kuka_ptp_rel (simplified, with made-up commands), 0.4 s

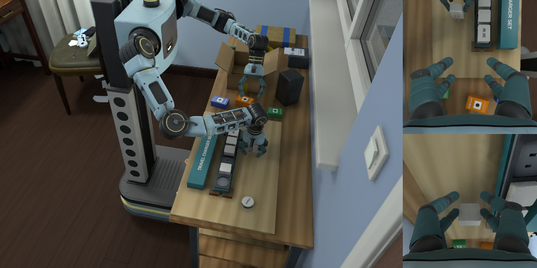R joints 39 37 -50 83 58 -83 -144, 506 -208 67, 2 15 -99, -100 7 -1, 35, tips 19 -26 131, 19 25 131, -19 28 131, -19 -28 132. L joints 52 33 -61 100 -105 76 -125, 463 20 180, 0 -48 -88, -100 1 -1, 57, tips 19 37 131, 19 -37 131, -19 -37 131, -19 37 131. Torso joints 691. Base. Camera 500 -1156 1045, -16 71 -69, 98 22 0

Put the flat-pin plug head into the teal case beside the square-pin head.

R: PTP_REL {A1 1.02, A2 3.16, A3 -0.53, A4 8.10, A5 -2.17, A6 -2.89, A7 1.33}
R: GRIP(36.0)
R: SET_ring({ring_x 0.0, ring_y 1.6, ring_z -0.8})
L: PTP_REL {A1 0.02, A2 -0.05, A3 0.00, A4 -0.09, A5 0.02, A6 0.01, A7 -0.04}
L: GRIP(57.5)
